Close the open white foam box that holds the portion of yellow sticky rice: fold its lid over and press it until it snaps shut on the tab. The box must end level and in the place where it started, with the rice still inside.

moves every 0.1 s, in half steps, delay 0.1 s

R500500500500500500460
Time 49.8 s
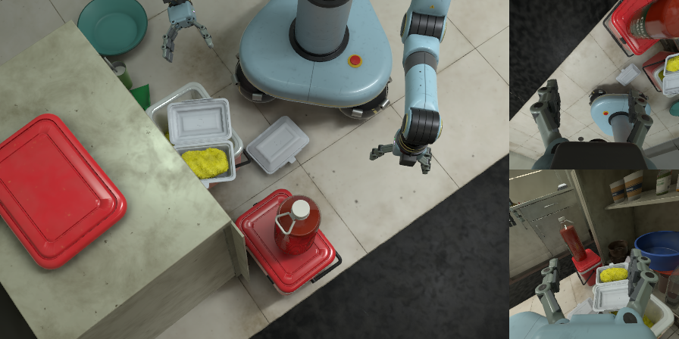C573 R452884455519508402405528484104e458815553 L584857367500600500402500518104e598827441

R498504500507494505460
R495508503515482513460
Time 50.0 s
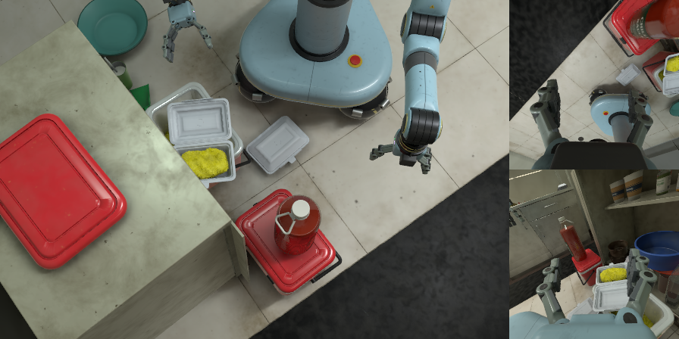C573 R452884455519508402405528484096e458815553 L584857367500600500402500518104e598827440

R489516505525472523460
R485522505533468532460
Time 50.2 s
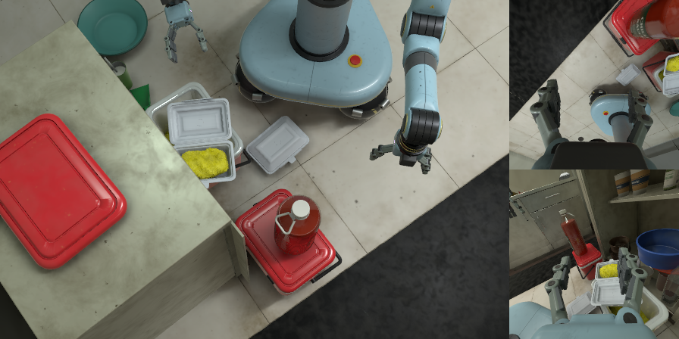C573 R451885455526516405405524478070e455813553 L584857367500600500402500518104e598827440

R481526506536470535460
R479526507532476536460
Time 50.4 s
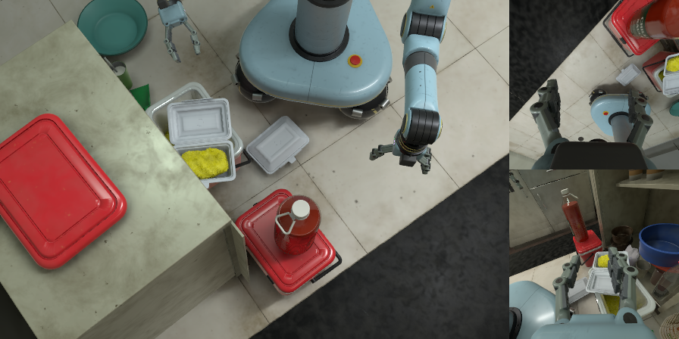C573 R450888456534531411406516470041e448809553 L584857367500600500402500518104e598827440

R477526507528484537466
R477526505524490536500
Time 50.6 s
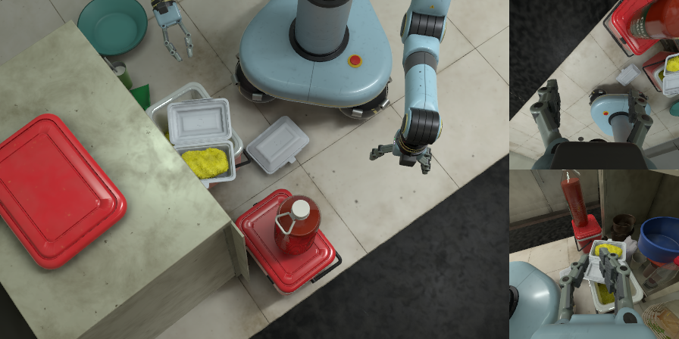C573 R447891456536545418407508464012e442805553 L584857367500600500402500518104e598827440

R477522505517496531500
R480516504512500526500
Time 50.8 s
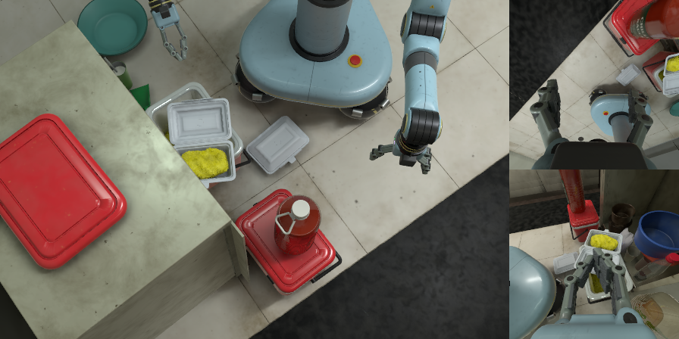C573 R445894457532556423408499461000e439803552 L584857367500600500402500518104e598827440

R488510503508502517500
R494504501
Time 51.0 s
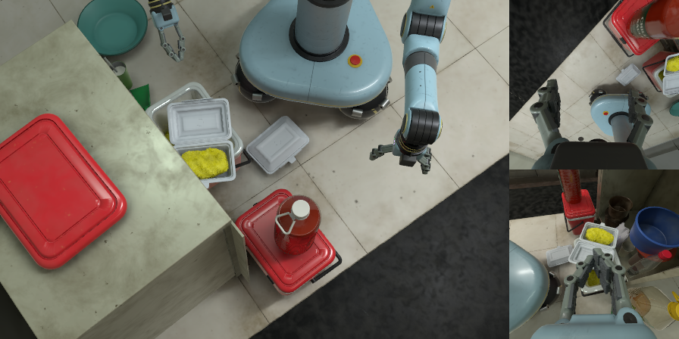C573 R443895457527561425408493461000e438802553 L584857367500600500402500518104e598827440

hold
hold
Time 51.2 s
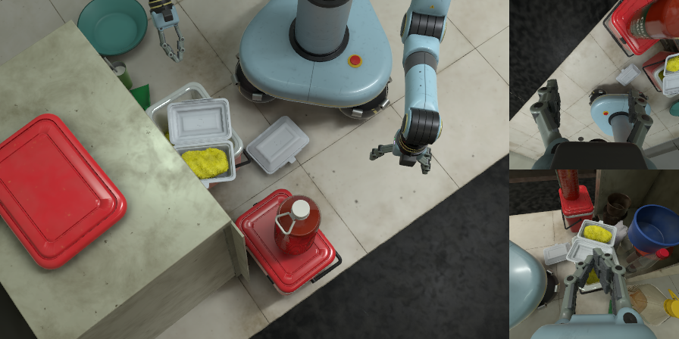C573 R443895457526562426408492462000e438802553 L584857367500600500402500518104e598827440

hold
R500504500 L500504500
R500516502e500514500 L500518500e500518500
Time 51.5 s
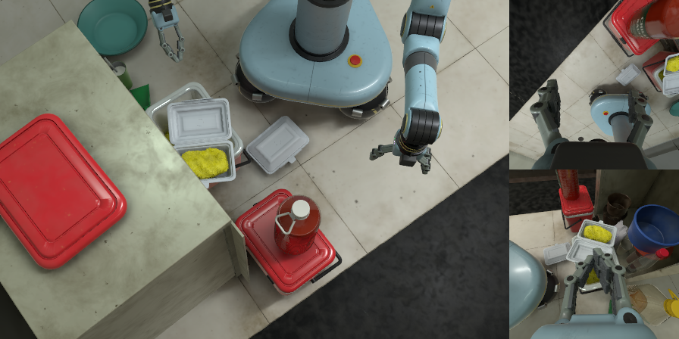C573 R443895457526562426408492462000e438802553 L584857367500600500402500518104e598827440

R500530502e498526498 L501538504502500500500e500536500
R500544502e499538496 L502562508504500499500e500552502
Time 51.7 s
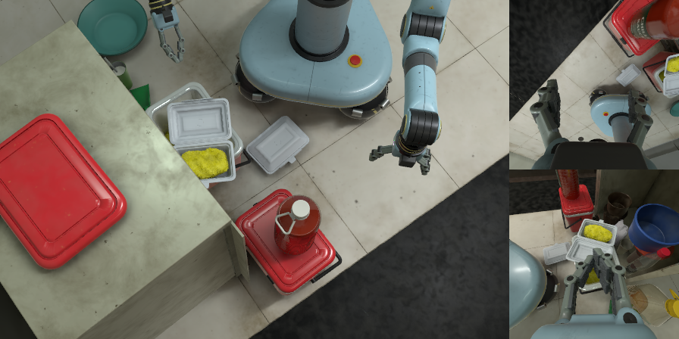C573 R443898458526562426408492462000e439803553 L584860367500600500402500518104e598828441

R502552500500500500500e505546493 L502576508506500499500e501554506
R502554502e505548493 L502580510506500499500e501554506
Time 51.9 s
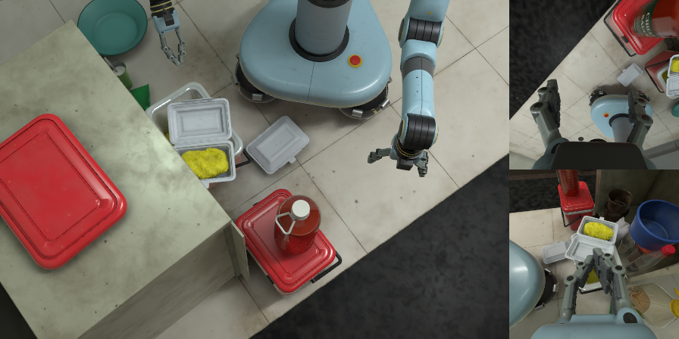C573 R443903458526562426408492462000e438807552 L584867368500600502402500518104e598833441

R500550502e501542494 L502574510506500499500e501554504
R498544502e497538495 L502566510506500499500e501554504
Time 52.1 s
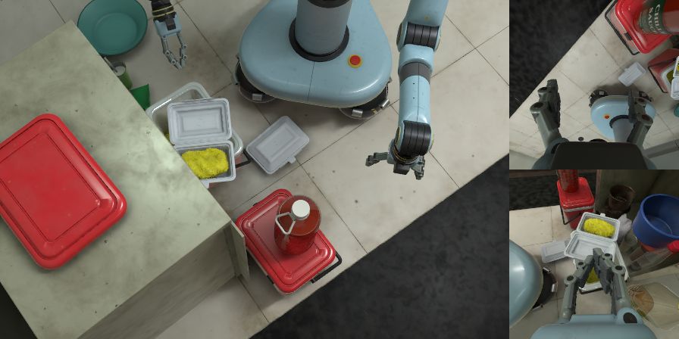C573 R443909458526562426408492462000e439812551 L585876369501600504402500518104e598839441

R498544500e496538493 L501568512506500499500e501552504
R500542498e496536493 L500564510506500499500e501552504
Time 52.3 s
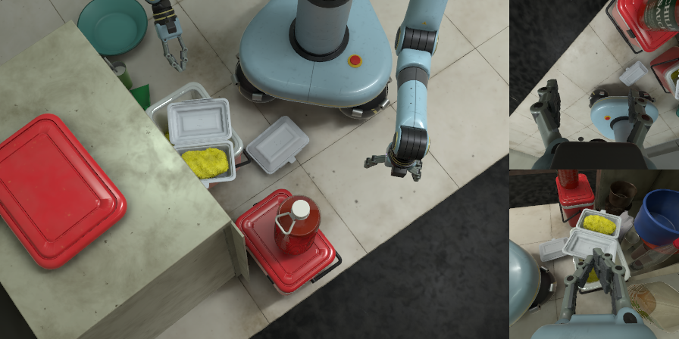C573 R443913458526562426408492462000e439816551 L585883370501600506402500518104e598845442

R500542500e496538493 L503566512506500499500e501552504
R500542500e497536495 L503566512506500499500e503552503
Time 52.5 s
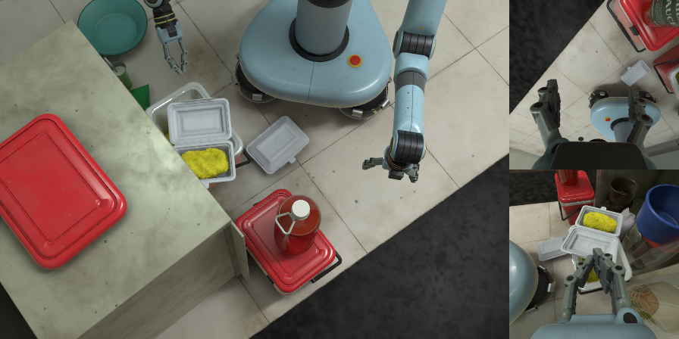C573 R443918458526562426408492462000e439820550 L585890371501600508402500518104e598850442

R500542498e496538493 L503566514506500499500e503552505
R502538498e494534493 L503560512506500499500e503552503
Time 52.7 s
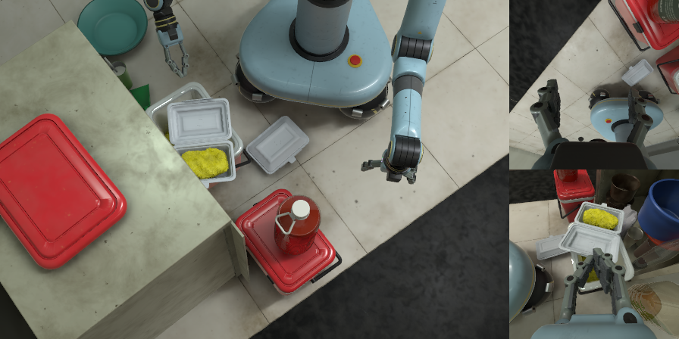C573 R443922458526562426408492462000e438824549 L585897372502599511402500518104e598855442

R502526498e487522495 L502544508e502550500
R499512496e489510496 L501522504e502530500
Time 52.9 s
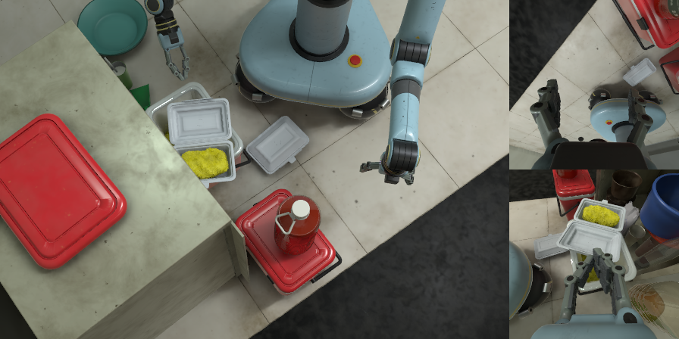C573 R443926458526562426408492462000e438828549 L585903373502599513402500518104e598861443

hold
hold
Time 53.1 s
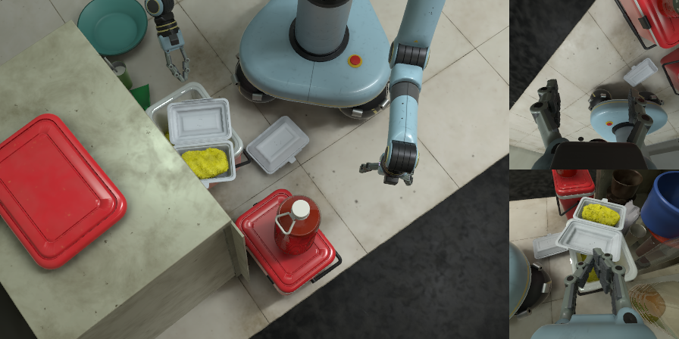C573 R442927457526562426408492462000e436829548 L585904373502599513402500518104e598865443

hold
hold
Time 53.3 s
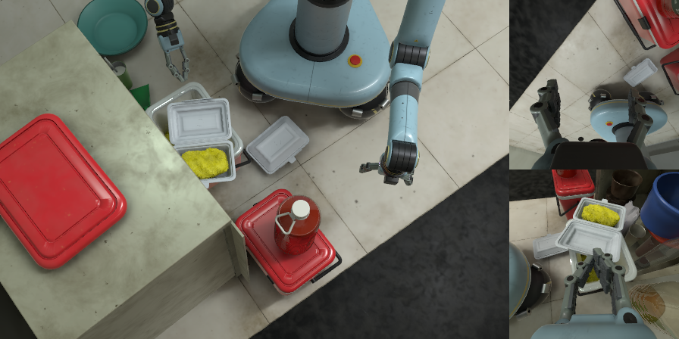C573 R442927457525562426408492462000e436829548 L585904373502599512402500518104e598864443

R502530510502500502500
R503562516507500503500
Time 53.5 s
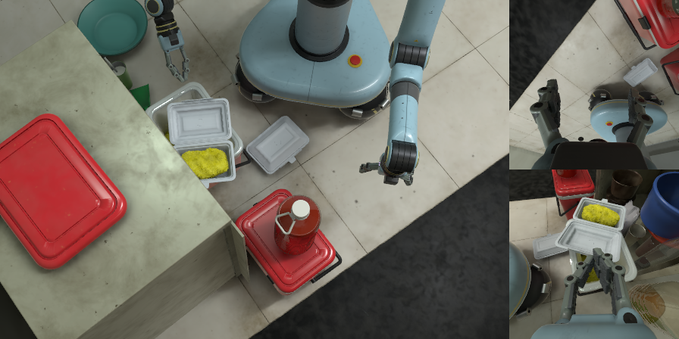C573 R442927457525562426408492462000e436829548 L585904374502599513402500518104e598864443

R504586518509502502500
R503596512510500500500
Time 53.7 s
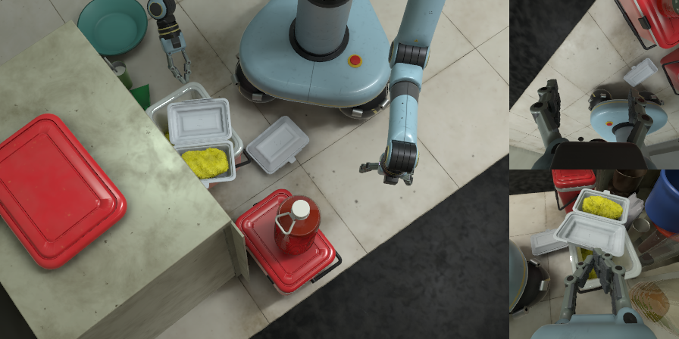C573 R443935459525564427408492462000e441834548 L585904374502599513402500518104e598864443

R504600499510500500500
R507598484513500501500
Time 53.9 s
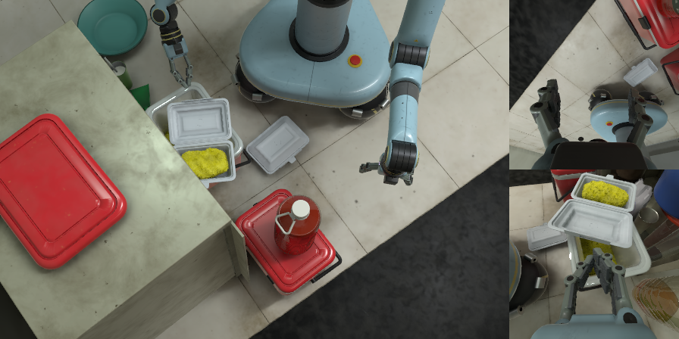C573 R443946460525566429408494461000e447841545 L585904374502599513402500518104e598864443

R509584467513500503500
R507568456511500502500
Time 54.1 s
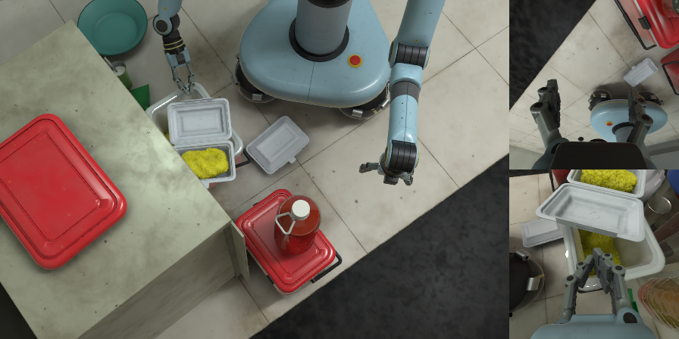C573 R444955458525569432408495461000e452849538 L585904374502599513402500518104e598864443

R506548452
R504534454504500501500
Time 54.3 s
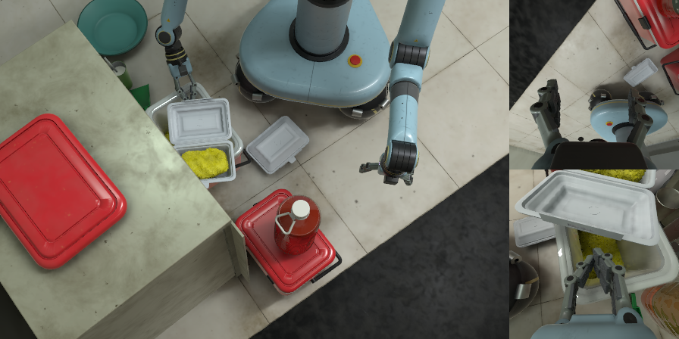C573 R445962452525571434408496461000e455855531 L585904374502599513402500518104e598864443

R504522462
R504512471
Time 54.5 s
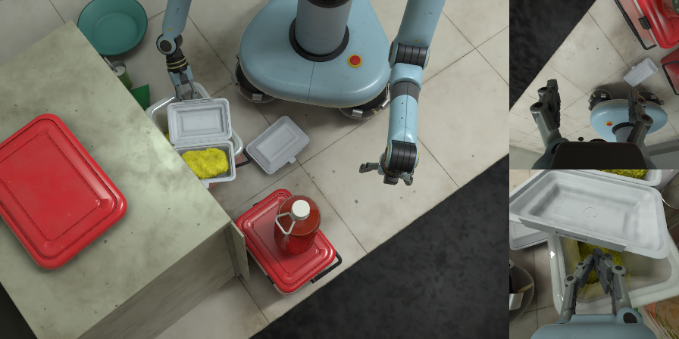C573 R446965448525571434408496461000e456859525 L585904374502599513402500518104e598864443

R501496485
R499478494
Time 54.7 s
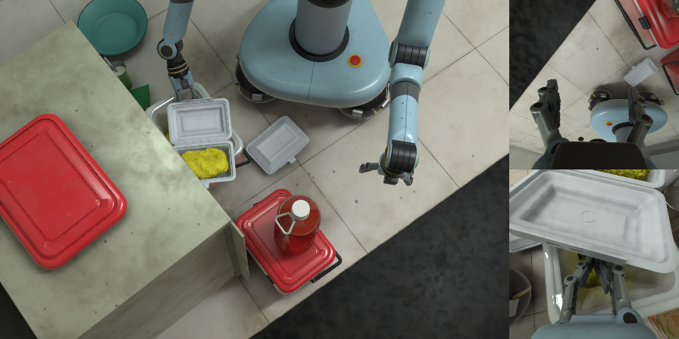C573 R446966445524572435408496461000e457860521 L585904374502599513402500518104e598864443

R499460504
R499446506
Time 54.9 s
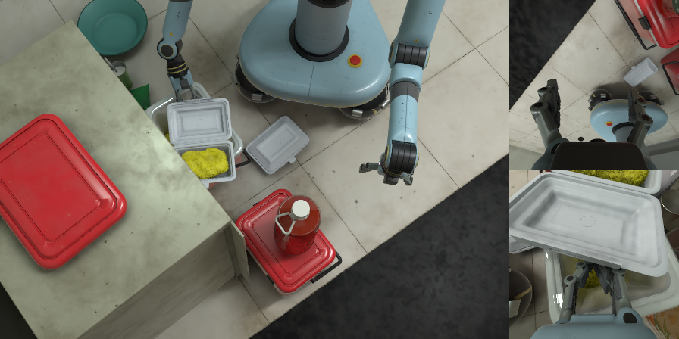C573 R446963445524572435408496461000e456859523 L585904374502599513402500518104e598864443

R501434504
R501426496
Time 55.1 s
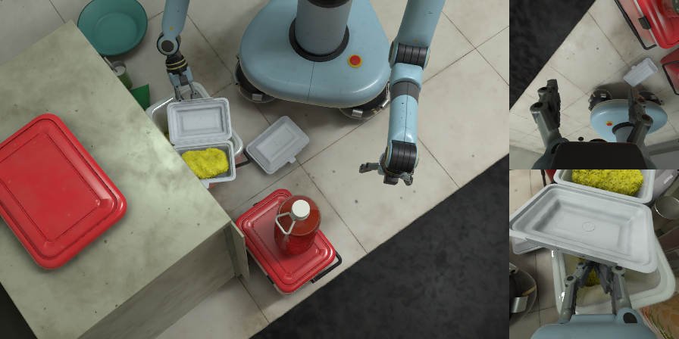C573 R446957446524572435408496461000e455857528 L585904374502599513402500518104e598864443

R505420485
R506418472
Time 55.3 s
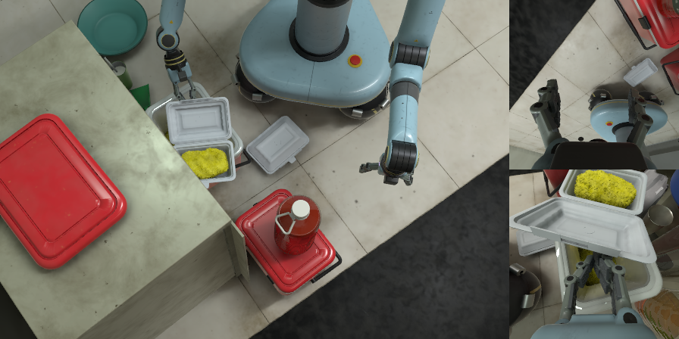C573 R446949445524572435408495461000e452852533 L585904374502599513402500518104e598864443

R506418454500500500500
R508422435
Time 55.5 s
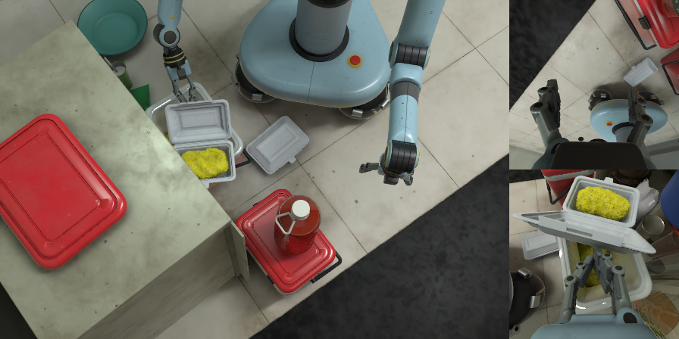C573 R446941442524572435408495461000e448849537 L585904374502599513402500518104e598864443

R511434418
R513448409
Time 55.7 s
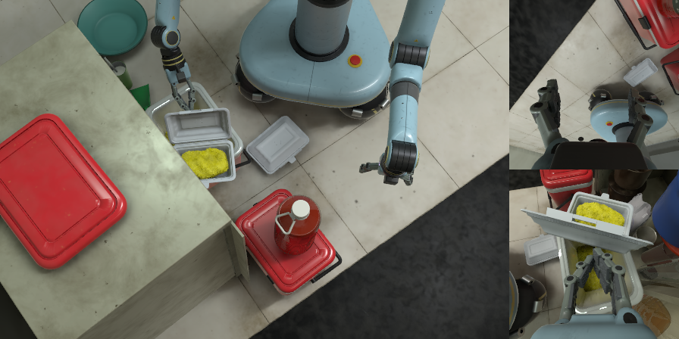C573 R447933434524573435408495461000e445847536 L585904374502599513402500518104e598864443

R513466409
R512484415500500500500
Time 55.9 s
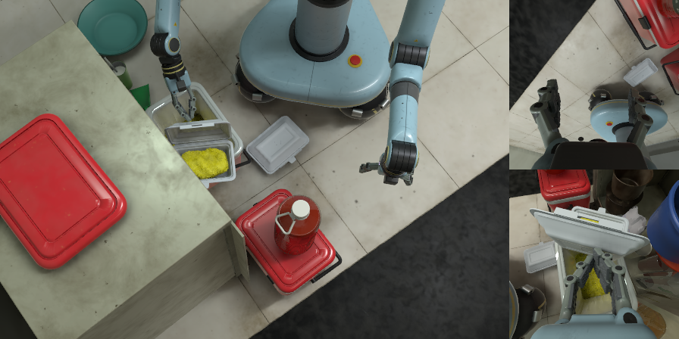C573 R448929425524572435408495461000e445849532 L585904374502599513402500518104e598864443

R512502422502500500500
R512514426
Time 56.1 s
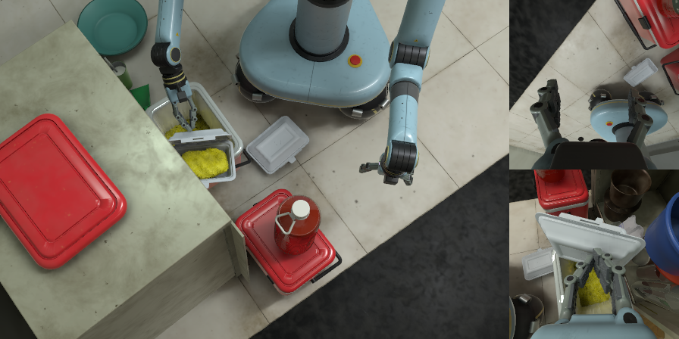C573 R450928416524573435408496461000e447853527 L585904374502599513402500518104e598864443

R511524436
R509530447
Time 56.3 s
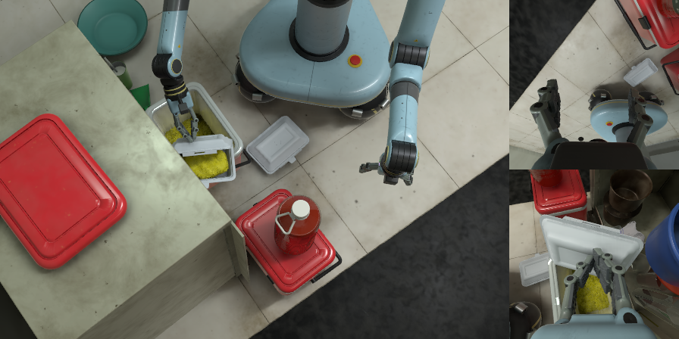C573 R451930409524573436408496461000e450858519 L585904374502599513402500518104e598864443

R507530456
R504528462
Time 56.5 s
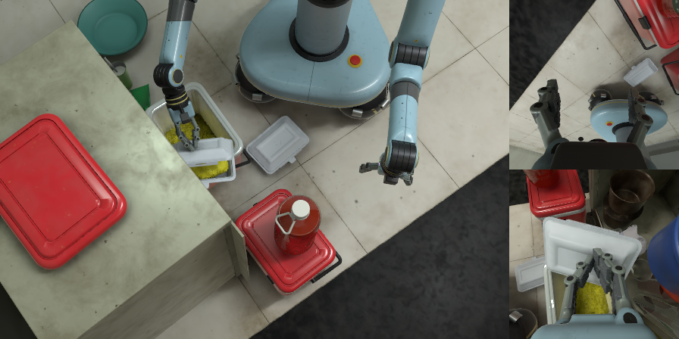C573 R452933403524573436408496461000e454861513 L585904374502599513402500518104e598864443

R502526471
R503526477
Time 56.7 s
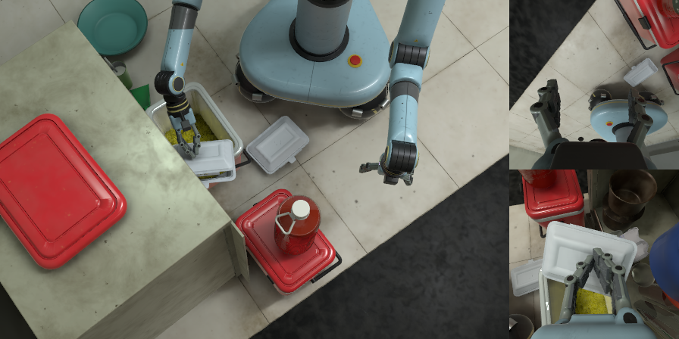C573 R452936399524573436408496461000e456863508 L585904374502599513402500518104e598864443

R502522481
R501518485
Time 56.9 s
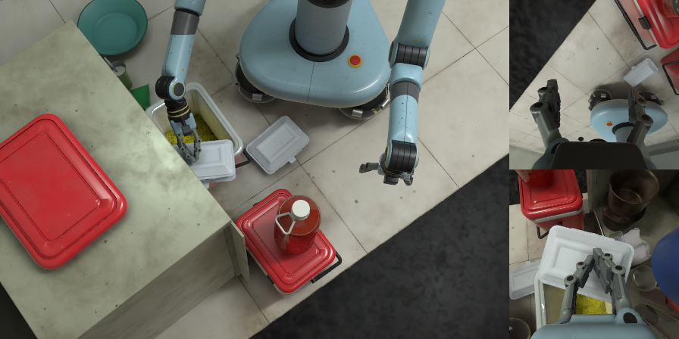C573 R452939397524573436408496461000e458864504 L585904374502599513402500518104e598864443

R500514490
R500514492
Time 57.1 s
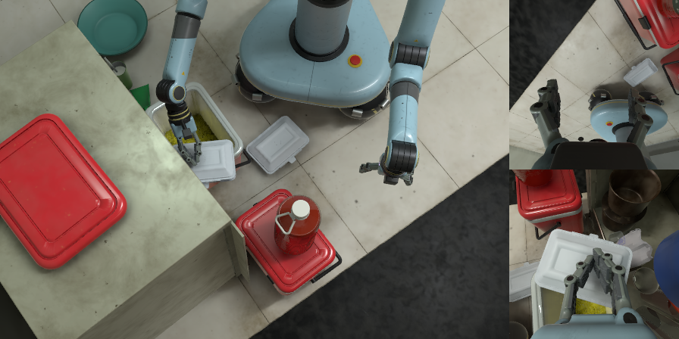C573 R452941396524573436408496461000e459865502 L585904374502599513402500518104e598864443

R501516496
R500514498
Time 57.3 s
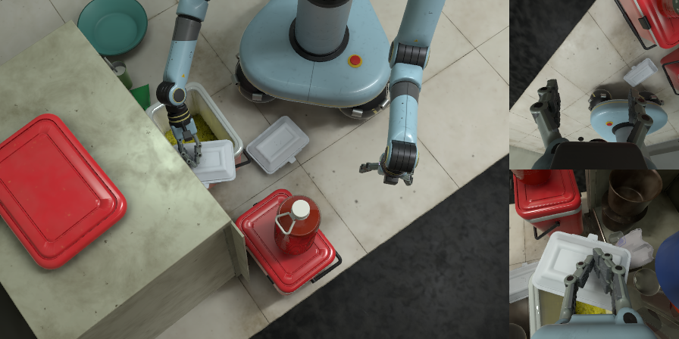C573 R452942395524573436408496461000e459865500 L585904374502599513402500518104e598864443

hold
hold
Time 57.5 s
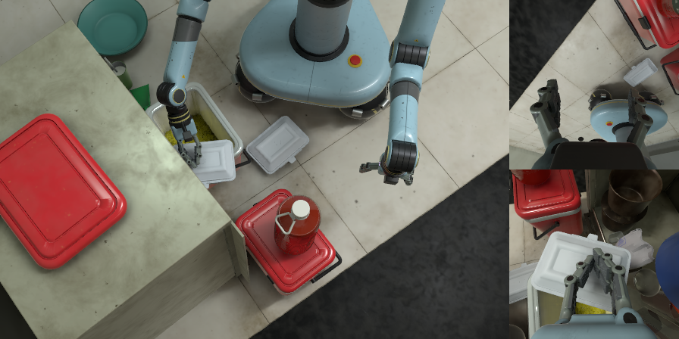C573 R452943395524573436408496461000e459865499 L585904374502599512402500518104e598864443

R501496504
R502478510502500500540
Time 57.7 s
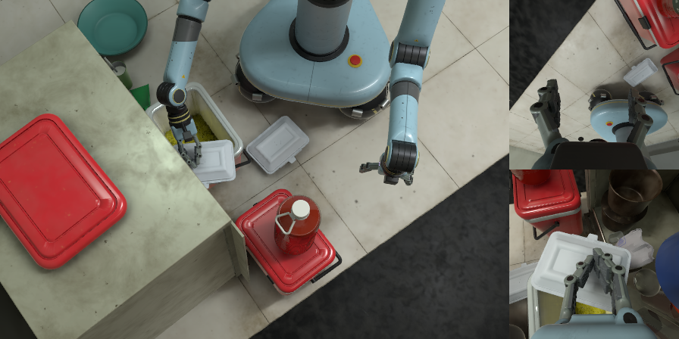C573 R452943395524573436408496461000e459865499 L585904374502599513402500518104e598864443

R504452520500500500540
R506432529500500500540
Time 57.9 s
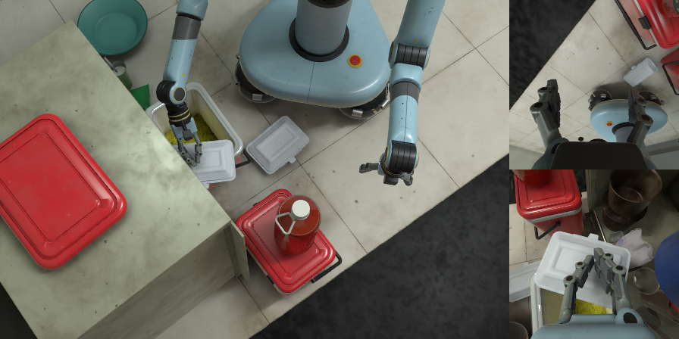C573 R453940396524573436408496461006e459865501 L585905374502599513402500518104e598864443

R507426543500500500540
R510424555500500500540
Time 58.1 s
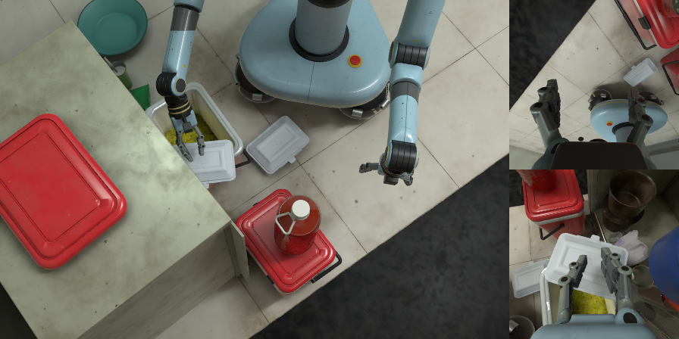C573 R453933399524573436408496461033e457864507 L585904374502599513402500518104e598864443

R511428567500500498540
R512434573500500498540
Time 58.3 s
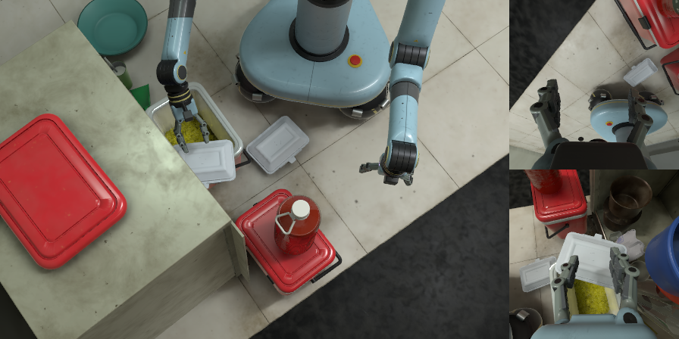C573 R454925406523573436408496462061e454861515 L585904374502599513402500518104e598864443

R513446571500498498536
R513458561
